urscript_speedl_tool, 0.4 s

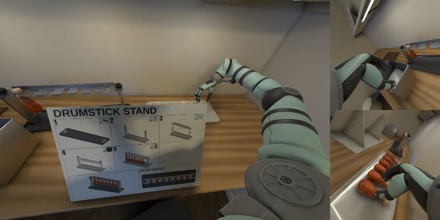R 240 373 484, 2 96 -26, -99 0 -10, 38, tips 13 14 104, 20 65 106, 5 65 106. L -420 165 136, -14 97 22, 92 20 -33, 36, tips 13 -15 104, 20 -64 105, 5 -64 105. Base. Head -27 36. Camera 1347, 5 69 72, 100 -7 0

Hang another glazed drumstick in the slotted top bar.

speedl(in_tool([-0.010, 0.000, 0.024, 0.00, 0.00, 0.00]), a=5) # right
rq_move(134) # right
set_thumb([0.000, 0.000, 0.000]) # right
set_index([0.000, 0.000, 0.000]) # right
set_middle([0.000, 0.000, 0.000]) # right
speedl(in_tool([-0.001, 0.000, 0.000, 0.00, 0.00, 0.00]), a=5) # left
rq_move(141) # left
set_thumb([0.000, 0.000, 0.000]) # left
set_index([0.000, 0.000, 0.000]) # left
set_middle([0.000, 0.000, 0.000]) # left
set_base([0.000, 0.000, 0.000])
set_head([0.00, 0.00])
